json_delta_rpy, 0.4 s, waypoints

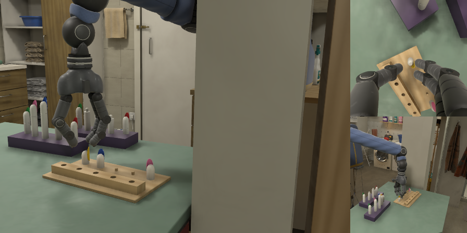R 897 -112 79, 1 0 -100, -90 44 0, 26, tips 0 -25 177, 15 24 178, -15 23 178. Camera 1543 560 341, -83 -51 -22, -53 85 2

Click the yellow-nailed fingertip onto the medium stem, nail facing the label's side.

{"arm": {"position": {"x": -0.5, "y": -1.5, "z": -1.8}, "grip": 0.16, "thumb": {"thumb_x": 0.0, "thumb_y": 1.0, "thumb_z": 0.0}, "index": {"index_x": 0.0, "index_y": -1.0, "index_z": 0.0}, "middle": {"middle_x": 0.0, "middle_y": 0.1, "middle_z": 0.0}}}
